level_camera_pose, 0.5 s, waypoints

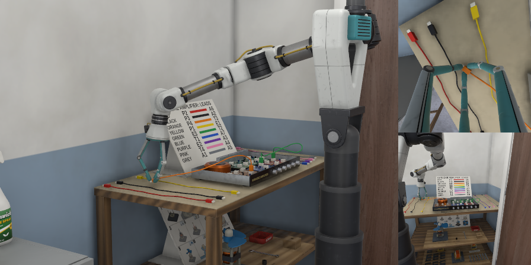R -169 479 2088, -12 99 -2, 99 12 11, 14, tips 0 -12 198, 13 7 199, -13 6 199. Base. Camera 1345, 0 15 99, 100 0 0
R458620772488599498599512511014t500500500i500500500m500500500 B500500500

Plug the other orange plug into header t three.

R458618774482598499598518511021t500495501i501501500m497502500
